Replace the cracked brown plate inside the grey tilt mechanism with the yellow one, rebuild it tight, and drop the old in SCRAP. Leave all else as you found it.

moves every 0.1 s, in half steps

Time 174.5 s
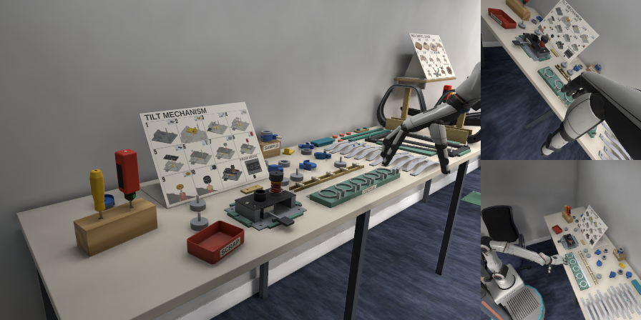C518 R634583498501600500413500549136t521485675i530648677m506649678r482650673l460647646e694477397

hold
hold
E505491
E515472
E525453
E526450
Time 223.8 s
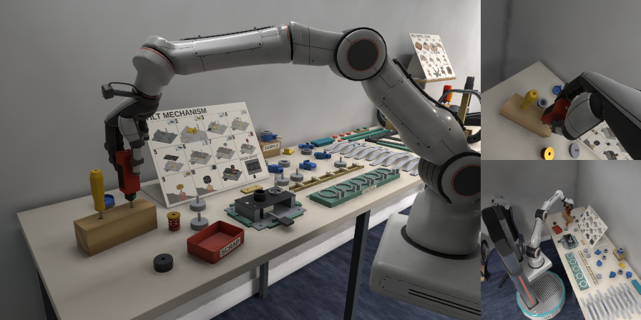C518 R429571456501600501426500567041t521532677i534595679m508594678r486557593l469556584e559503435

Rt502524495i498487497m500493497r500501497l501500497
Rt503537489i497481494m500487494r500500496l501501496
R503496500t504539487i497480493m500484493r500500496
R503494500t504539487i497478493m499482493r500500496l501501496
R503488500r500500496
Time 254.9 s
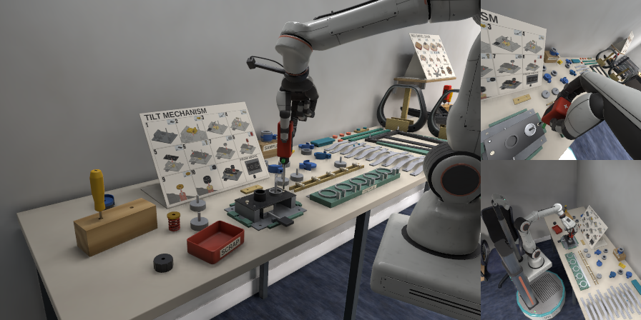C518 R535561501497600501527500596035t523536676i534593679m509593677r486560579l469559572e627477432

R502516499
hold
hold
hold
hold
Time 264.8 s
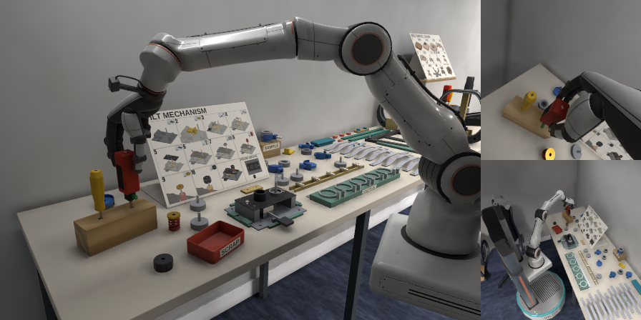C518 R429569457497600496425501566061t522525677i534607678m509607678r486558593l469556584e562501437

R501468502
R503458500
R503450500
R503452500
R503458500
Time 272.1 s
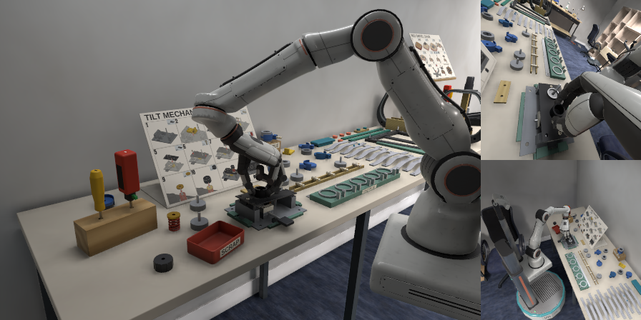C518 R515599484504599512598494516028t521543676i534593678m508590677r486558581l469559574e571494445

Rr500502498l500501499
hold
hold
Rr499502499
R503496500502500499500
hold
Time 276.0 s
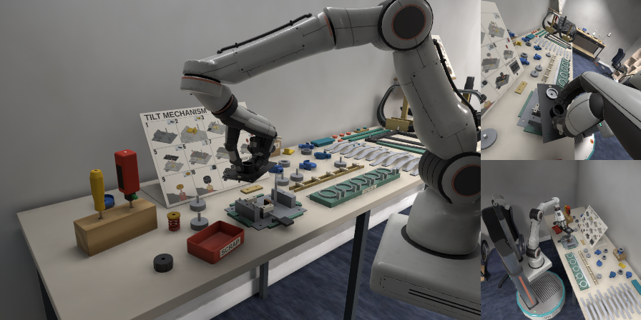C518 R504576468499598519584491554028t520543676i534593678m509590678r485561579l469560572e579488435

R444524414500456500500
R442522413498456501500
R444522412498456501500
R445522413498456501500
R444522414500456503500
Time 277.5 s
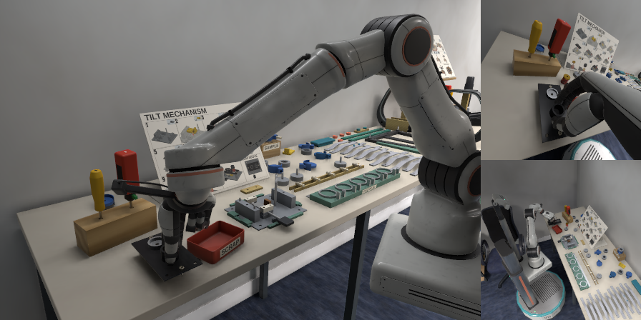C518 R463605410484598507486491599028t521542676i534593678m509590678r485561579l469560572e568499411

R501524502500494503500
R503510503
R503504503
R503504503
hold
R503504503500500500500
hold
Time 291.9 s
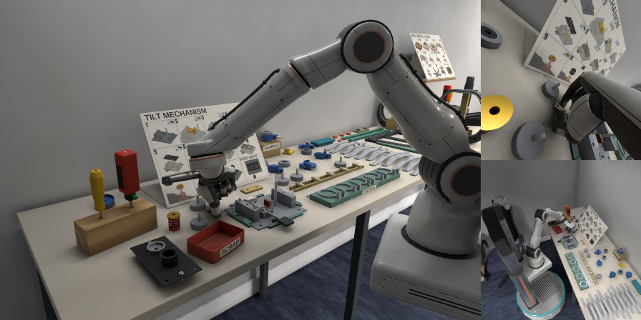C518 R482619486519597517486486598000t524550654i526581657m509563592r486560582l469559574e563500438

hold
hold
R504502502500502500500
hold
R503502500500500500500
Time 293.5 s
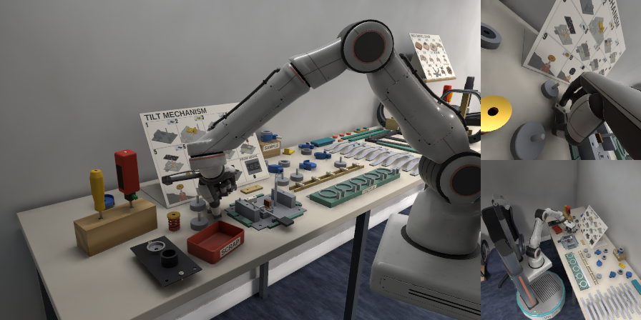C518 R483618486519597516486486598007t524546654i526586657m509563591r486560581l469559574e563499438

R503482500t500500501m500499508r500497505
R500478500m500500509r500497506l501497505
R500478500t501501500i500501500m500500509r500496505l501499504
R503482500m500500503r500498504
R503488500m500500503r500500503l500500502
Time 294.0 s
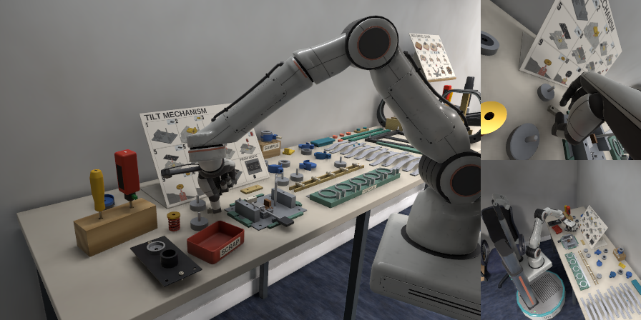C518 R483613486518597516486486598007t524546655i525587657m509562602r486555589l469557579e566498438

Rm500500503r500500503l500500502
Rr500500503l500500502
Rr500501502l500500502
Rr500501502l500500502
Rr500501502
Rl501499501
Rl501499501
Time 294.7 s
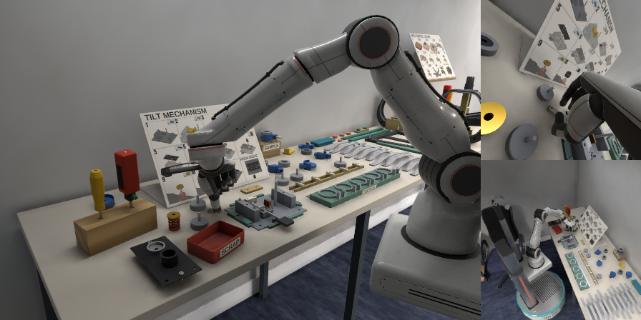C518 R483613486519597516486486598007t524546655i525587657m509562605r486557594l470556584e566497438

Rl501499501
hold
R504496502500506500500
R508494504500516500500
R514492504500530500500
R517490505500542500500
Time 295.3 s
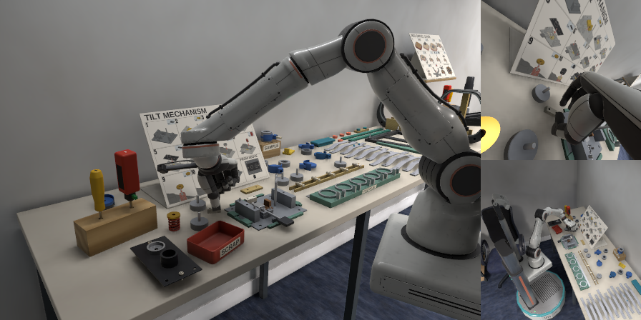C518 R484612486521597513503486599007t524546655i525587657m509562605r486557594l470556584e564499438

R521488506497552500500
R523488507497562500500
R526486507499566498500
R528486509499566498500
R529486507499568498500
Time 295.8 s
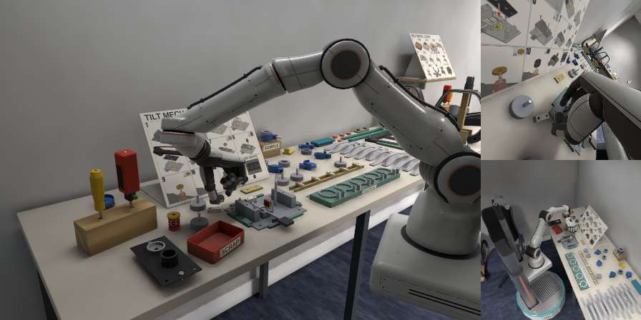C518 R491608487523597499558487581007t524546655i525587657m509562605r486557594l470556584e555508443

R529488507499566498500
R529488507499566498500
R530486509497568500500
R530486509497566500500
R530486509497566500500
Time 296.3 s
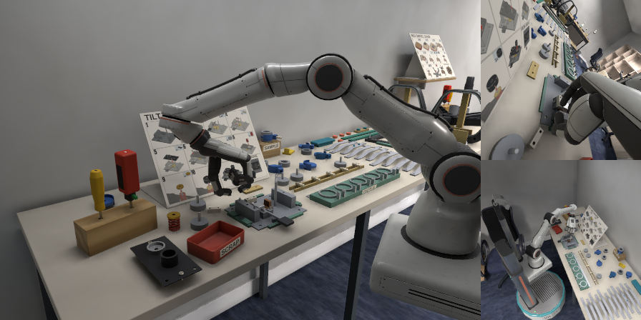C518 R498605488517597485594488532007t524546655i525587657m509562605r486557594l470556584e551515453

R532486508497568500500
R533486509497568500500
R532486508497566500500
R531488506497566500500
R529494505498566501500
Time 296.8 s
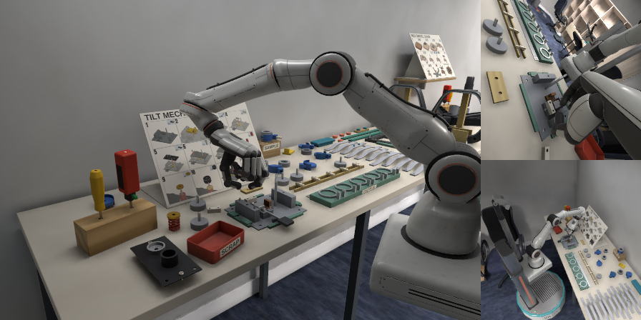C518 R504602489504597477595489470007t524546655i525587657m509562605r486557594l470556584e556514464

R525498503498566501500
R518508501498564501500
R511516501498558501500
R508520501498548501500
R506518501498534501500
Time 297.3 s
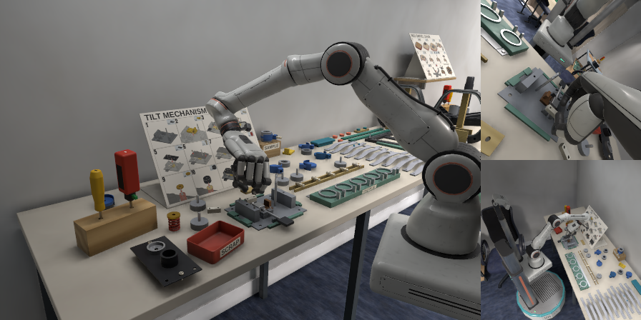C518 R507606489492597478567489427007t525546655i525587657m509562605r486557594l470556584e565509471

R503514500498520501500
R503510500
R503504500501502502500
hold
R502498499
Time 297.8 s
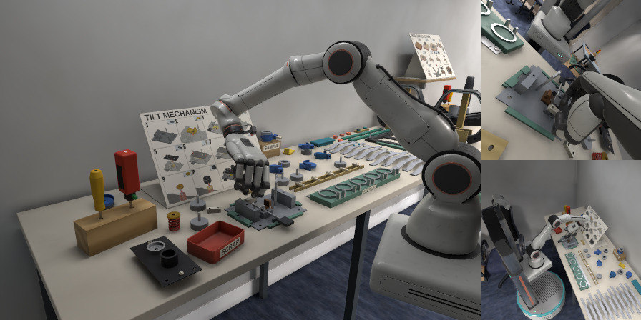C518 R507608489490597479563489423007t525546655i525587657m509562605r486557594l470556584e566508472

hold
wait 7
R503500497
R503502497
R502506499
R502512499
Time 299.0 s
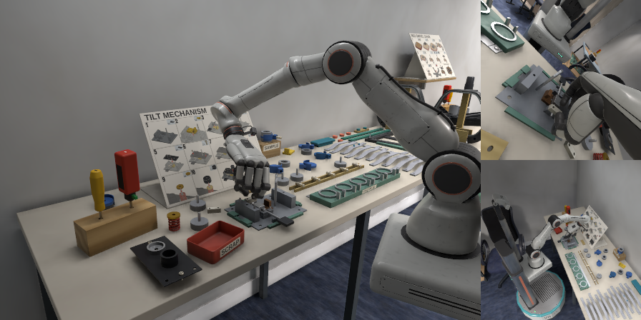C518 R507610489490597479563489423007t525546655i525587657m509562605r486557594l470556584e566508472

R502514499
R502512499498500501500
R502510499
R503506500
hold
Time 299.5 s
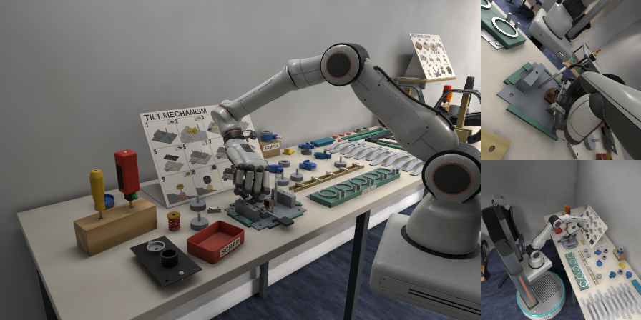C518 R507612489490597478563489423007t525546655i525587656m509562605r486557594l470556584e565510473

Rt500503500i500497500
R502500499t500505500i500495500
hold
R502500499t500499500i501495500
Ri501495500
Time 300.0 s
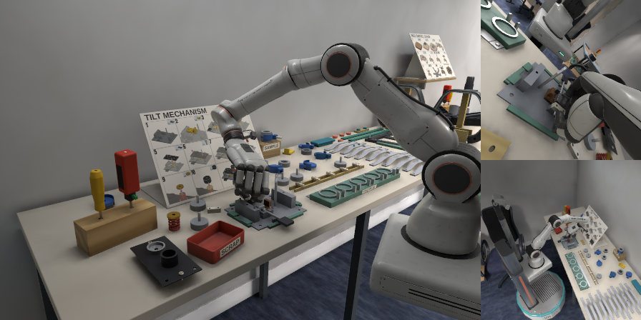C518 R507612489490597478563489423002t525549655i526582657m509562605r486557594l470556584e565510473

Rt500499499i500499500
Rt500504498i500500499m500500499r500501498l500500499
Rt500505498i500499499m500499495r500500496l501500496
Rt500505499i500498499r500500496
Rm500500495r500500496l501501496
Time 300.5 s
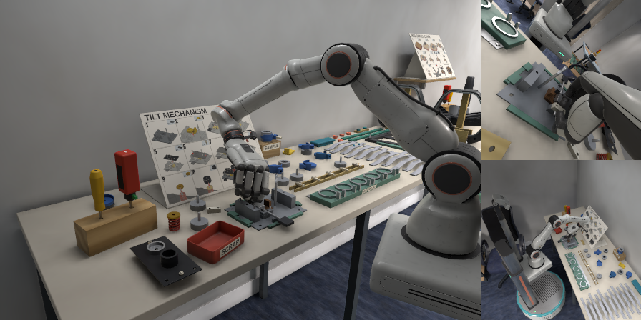C518 R507612489490597478563489423000t524550654i526581656m509561600r486557590l470556581e565510473

R502496499i500497499m500500495r500500496l501501496
R502490499r500500496
R502488499t501503499m500500496r500501496l500501497
R503486500t500502499i500499499m500501497
R503488500m500501499r499502499l500501500
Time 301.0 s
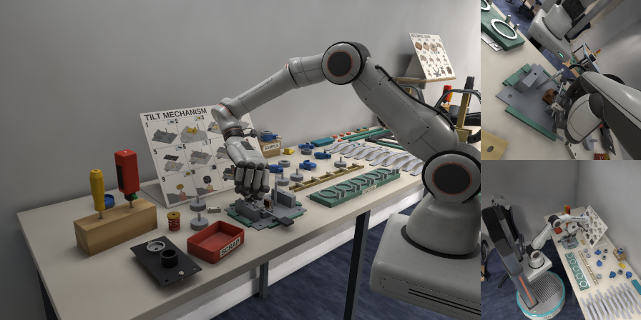C518 R507610489490597478563489423001t524550654i526582656m509562594r486558585l470558576e566509472

R503490500m500501501l500500501
R500494500
R500496500
hold
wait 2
Rt501501500m500500501r500500501l501499501
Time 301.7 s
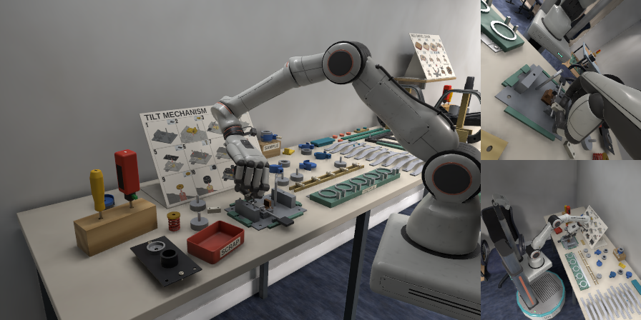C518 R507609489490597478563489423001t524550654i526582656m509562595r486558585l469558577e566509472

hold
hold
R503490500
R502482499
R498470494
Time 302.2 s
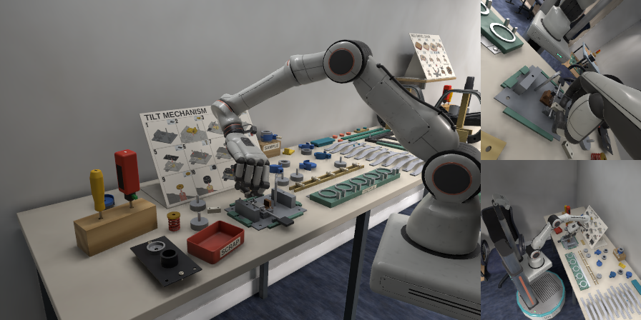C518 R507607489490597478563489423001t525550655i526582656m510562596r486558586l470557578e567508472

R493464488
R484464474500500497500
R473474460
R459492443
R452508431499502498500
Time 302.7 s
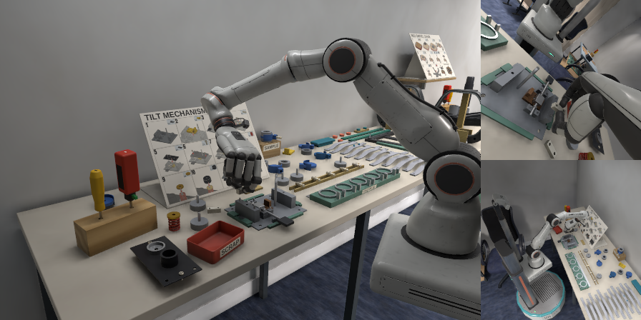C518 R499601478492597479562488423001t525550655i526582656m510562596r486558586l470557578e565507468

R452522428
R458530436
R468540451498500501500t500502499i500497499
R475548466t500503499r500501499l500501499
R487550484498502501500m500500499r500501498l500501498
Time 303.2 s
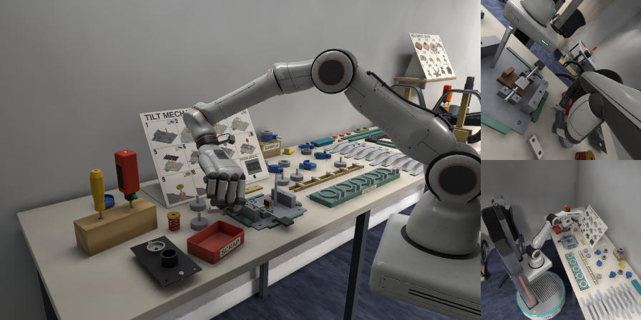C518 R489612465493597478562487422001t525550655i526582656m510562596r486559586l469557577e557513463

R498548494t500504499i500497499m500500497r500501497
R503534500m500501497r500501497l501501498
R503520500i501496499m500501497
R503510500r500501498l500501499
Rt500502499i500497499m499500500r499500499
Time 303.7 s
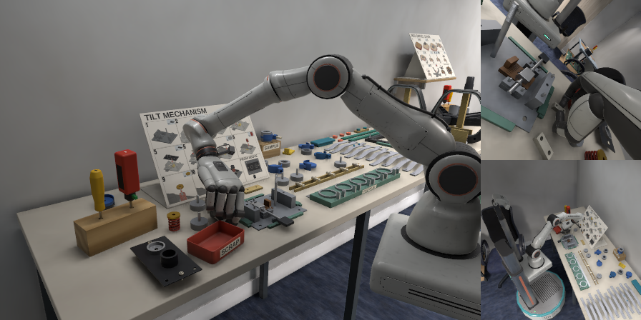C518 R489618464493597478561487422001t524550655i526582657m509563592r486560582l469559575e555516464

Rm499499502r500500501l500499501
R501502502m500499503r500499502l501499502
Rt501502499
Rt501503499m500501500l501500500
Ri501496498m500501499r500501499
Rm500501498r499501498l500500498
Rm500500498
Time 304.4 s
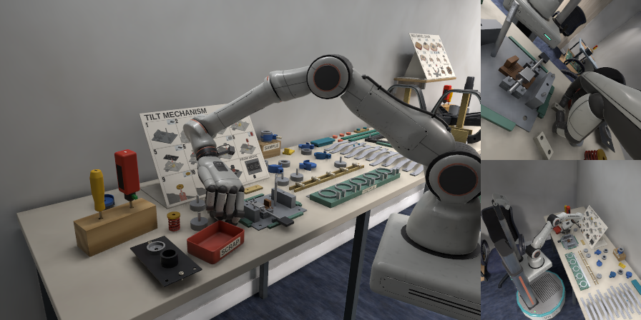C518 R489619464493597478561487422001t524550654i526581656m509563593r485560583l469558575e555516464

Rr500501498
Ri500497499r500500499
R503500500t500501500i500499500m500500501r500500501
Rt500499500i500501500l500500501
R503498500t500498500i500501500
Rt500498500i500502500
Rt500497500i500502500
R503498500i500503500
R503496500t500499500m500499504r500499503l501500502
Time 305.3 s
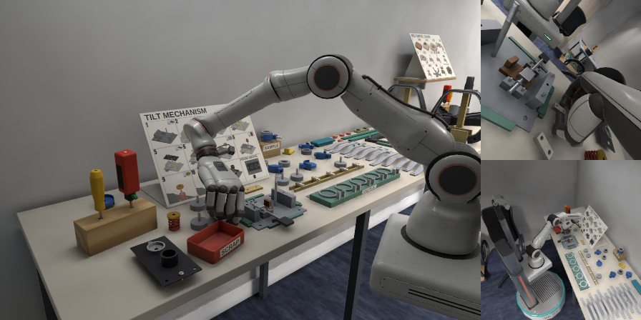C518 R489619464493597478561487422006t524547654i526585656m509563593r486560583l469558575e555516464

R503490500i499502500m500499508r500497505
R503480500m500500508r500497505l502497505
R503468500m500500503r500498505l501497505
R501456502m500500503r500500503l501498504
R501446502m500500503r500500503l500500503
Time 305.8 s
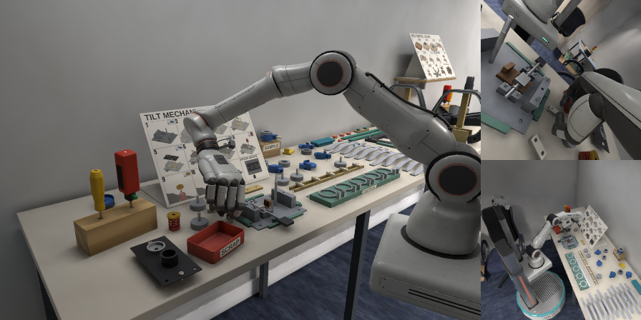C518 R489612464492597478561487422007t524547654i525587657m509562601r486557591l470555581e556513463

R503440500r500500503
R502440499m499500503l500500502
R500446500
R500456500r500501501
R503468500m500500501
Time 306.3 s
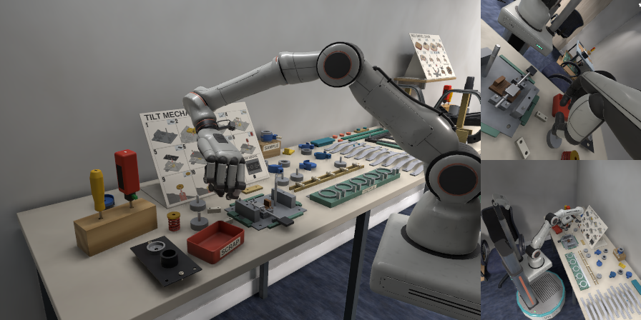C518 R489598465492597478561487422006t524547654i525587657m509562605r486557594l469555584e560509462

R503480500l501501501
R503490500
hold
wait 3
Rt500498502i500502503m500500501
Rt500490511i498515514m499502513
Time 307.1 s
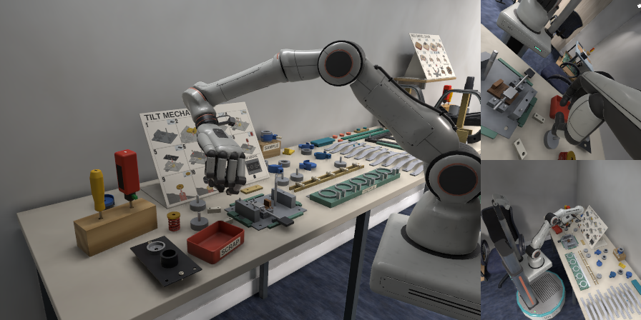C518 R489595465493597478561487422007t524546655i525588657m509561605r486557594l470556585e560508461

Rt499468521i499535521m498519547
Rt501449519i503550516m497561567
Rt500452509i509542505m499580554
Rt498470500i505522499m501567523
Rt497488498i506509498m503530502
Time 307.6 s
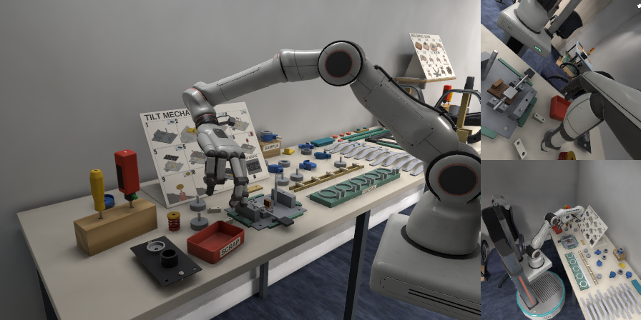C518 R489595465493597478561487422133t524488676i530646678m507638679r486557594l470556585e560508461

Rm502511499
hold
R503498500500498500500t499508501i501493501m500495500
R506500501500496500500t500514501i500487501m500488500
R510500500502490499500t500515501i500486501m500488500
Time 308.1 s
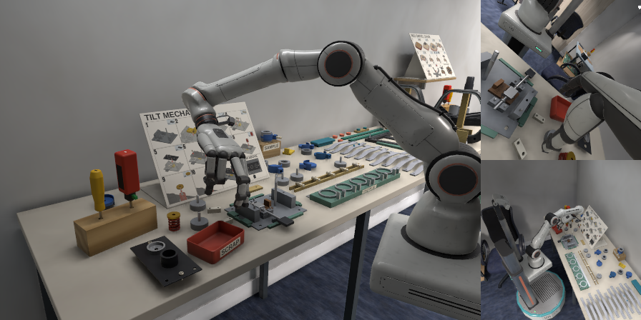C518 R490595465493597478562487423127t521493677i533641678m508642678r486557594l470556585e560509461

R517502499503484500500t500512500i500489500m500488500
R523502497503478500500t500512500i500489500m500488500
R529504497504472499500t500513500i500489500m501488500
R529504497506470498500t500513500i500489500m501488500
R529504497506468498500t500511500i500489500m500488500
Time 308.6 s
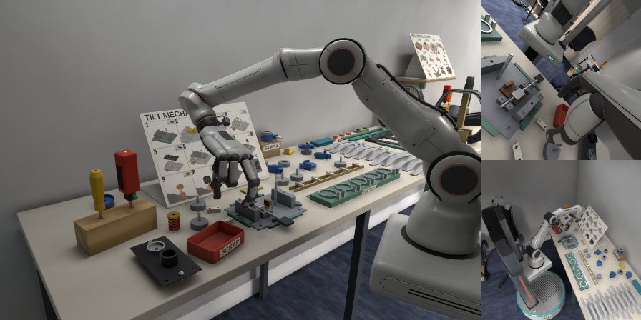C518 R496596464497598480578489438088t521513677i533622678m509623678r486557594l470556585e560507458

R530506496506468498500t500509500i500489500m500488500
R532506495504468499500t500509500i500489500m500488500
R530504496504468499500t500509500i500488500m500488500
R530504496504468499500t500509500i500488500m500488500
R532504498507468499500t500509500i500494500m500495500
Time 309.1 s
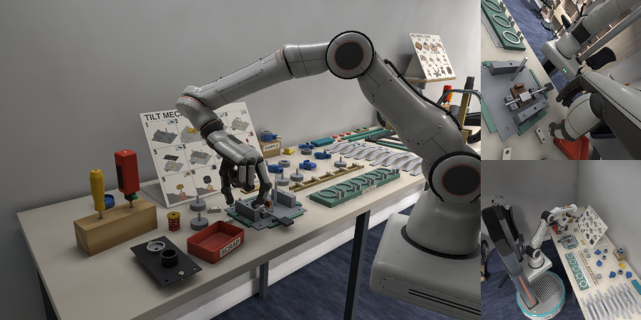C518 R503598463502599484593492463054t521528677i533603678m509603678r486557594l470556585e562503452

R532504498506468501500t500503500i500494500m500495500
R532504495504470499500t500503500m500497500
R533506496504470499500t500500499i500498500m500499500
R532504498506468501500t500506499i500497499m500498499r500500497l500500498
R532504498504468502500t500503500i501500500m500499500r500500499l500499500
